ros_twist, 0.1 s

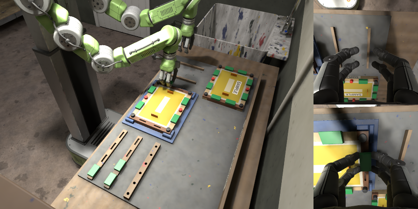R 464 83 72, 0 0 -100, 0 100 0, 20, tips 18 -19 145, 18 17 146, -18 18 145, -18 -18 146. L 460 314 130, 0 0 -100, 0 100 0, 30, tips 18 23 146, 18 -23 146, -18 -23 147, -18 23 147. Base. Camera 800 -720 813, -31 62 -72, 89 45 0

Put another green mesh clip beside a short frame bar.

right_twist: {linear: {x: -0.004, y: -0.006, z: 0.000}, angular: {x: 0.00, y: 0.00, z: 0.00}}
right_gripper: {position: 0.005}
right_thumb: {thumb_x: 0.000, thumb_y: 0.000, thumb_z: 0.000}
right_index: {index_x: 0.000, index_y: 0.000, index_z: 0.000}
right_middle: {middle_x: 0.000, middle_y: 0.000, middle_z: 0.000}
right_ring: {ring_x: 0.000, ring_y: 0.000, ring_z: 0.000}
left_twist: {linear: {x: 0.000, y: 0.000, z: 0.000}, angular: {x: 0.00, y: 0.00, z: 0.00}}
left_gripper: {position: 0.030}
left_thumb: {thumb_x: 0.000, thumb_y: 0.000, thumb_z: 0.000}
left_index: {index_x: 0.000, index_y: 0.000, index_z: 0.000}
left_middle: {middle_x: 0.000, middle_y: 0.000, middle_z: 0.000}
left_ring: {ring_x: 0.000, ring_y: 0.000, ring_z: 0.000}
cmd_vel: {linear: {x: 0.000, y: 0.000}, angular: {z: 0.00}}
